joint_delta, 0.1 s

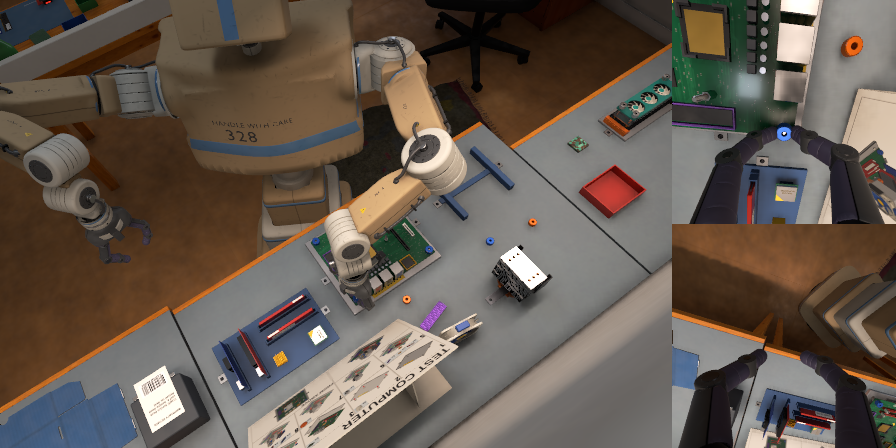R joints 139 51 -123 129 -77 25 27, 309 -330 992, 0 0 -100, -71 70 0, 38, tips 0 -28 146, 0 27 147. L joints 103 12 -118 89 -64 11 25, 418 156 842, 0 0 -100, 79 62 0, 11, tips 0 15 145, 0 -13 146. Torso joints 471. Base. Camera 762 171 1866, -47 -4 -88, 6 99 -8

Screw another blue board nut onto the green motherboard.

R500500500500500500500501t500500500i500500500 L509495487501512510409489t500468480i500545466 B500500500
